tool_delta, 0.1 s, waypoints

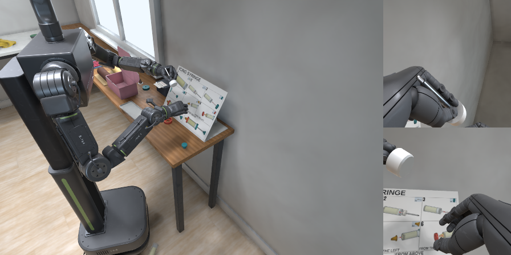R -56 635 909, 18 64 75, 89 -43 16, 23, tips 12 22 106, 19 58 109, 2 57 108, -12 56 105, -27 59 94. L -97 522 987, 32 30 -90, -87 47 -15, 0, tips 12 -30 103, 20 -39 105, 4 -44 104, -9 -36 47, -18 -36 42. Base. Camera 1725, 0 64 77, 100 0 0

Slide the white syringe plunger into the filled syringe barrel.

R511472506507492483551t500472498i499524498m502523498r501527497l503522495 L492504450487484498500t499490496i500499500m501506497r501502501l500500500 B500500500
